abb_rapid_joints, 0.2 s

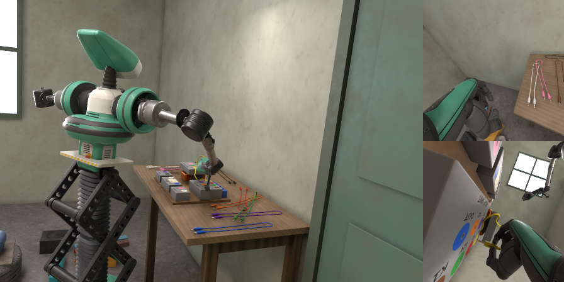R joints 88 96 -125 112 19 32 -34, 426 -311 108, 92 16 -36, -16 99 3, 0, tips 18 35 106, 19 56 108, 7 45 63, -10 43 55, -22 42 50. L joints 118 100 -104 126 79 -63 49, 430 352 278, 7 -29 -95, -97 -25 0, 10, tips 18 -29 106, 18 -64 108, 6 -43 74, -10 -40 66, -21 -39 60. Torso joints 310. Base. Camera -974 -1265 545, 81 56 -16, 58 -81 9
T_ROB_R: MoveAbsJ [88.2,95.7,-125.4,112.1,19.1,31.9,-33.9], vmax, fine, tool0;
T_ROB_R: g_MoveTo 0.0;
T_ROB_R: Set_thumb [18.1,35.3,105.9];
T_ROB_R: Set_index [18.7,55.7,107.7];
T_ROB_R: Set_middle [6.7,44.8,62.7];
T_ROB_R: Set_ring [-10.3,43.0,55.3];
T_ROB_R: Set_little [-22.1,41.8,50.4];
T_ROB_L: MoveAbsJ [118.1,100.3,-103.7,125.9,78.9,-63.0,48.8], vmax, fine, tool0;
T_ROB_L: g_MoveTo 9.8;
T_ROB_L: Set_thumb [17.6,-29.1,106.4];
T_ROB_L: Set_index [17.6,-64.3,107.6];
T_ROB_L: Set_middle [6.2,-43.3,74.1];
T_ROB_L: Set_ring [-9.6,-40.2,66.3];
T_ROB_L: Set_little [-21.4,-39.1,60.0];
Set_torso [310.0];
Set_base [0.0,0.0,0.0];

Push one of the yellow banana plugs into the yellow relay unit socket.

T_ROB_R: MoveAbsJ [87.9,94.9,-126.3,111.4,20.9,32.3,-36.0], vmax, fine, tool0;
T_ROB_R: g_MoveTo 0.5;
T_ROB_R: Set_thumb [19.4,45.2,101.0];
T_ROB_R: Set_index [20.6,45.7,101.6];
T_ROB_R: Set_middle [6.6,44.8,62.8];
T_ROB_R: Set_ring [-10.4,43.2,54.9];
T_ROB_R: Set_little [-21.4,41.0,50.1];
T_ROB_L: MoveAbsJ [118.2,100.3,-103.7,125.9,79.0,-63.0,48.7], vmax, fine, tool0;
T_ROB_L: g_MoveTo 10.0;
T_ROB_L: Set_thumb [17.8,-29.1,106.7];
T_ROB_L: Set_index [17.6,-64.5,107.7];
T_ROB_L: Set_middle [6.1,-43.5,73.6];
T_ROB_L: Set_ring [-9.7,-39.9,65.6];
T_ROB_L: Set_little [-21.8,-39.1,59.5];
